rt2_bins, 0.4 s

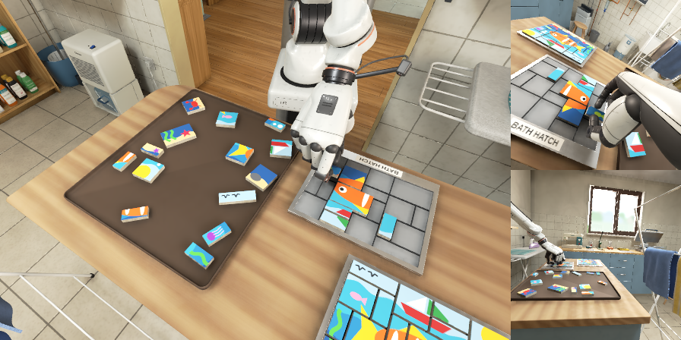R 525 97 28, 6 16 -98, 94 -33 0, 8, tips 25 46 155, 25 85 157, 9 64 89, -14 60 79, -31 60 72. Base. Camera 951 10 526, -61 -13 -78, -20 98 0

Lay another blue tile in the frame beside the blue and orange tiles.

0 128 128 123 128 128 130 255 128 128 128 128 128 128 128 128 128 128 128 128 128 128 128 128 128 128
